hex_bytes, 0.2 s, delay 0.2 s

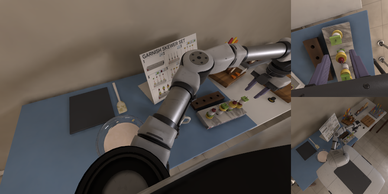R 506 428 364, 0 100 1, 34 1 -94, 40. Base. Head -22 52. Camera 606, 0 79 62, 100 0 0

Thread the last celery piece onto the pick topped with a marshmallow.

6CF8526C87F87EC801A25800800800800800
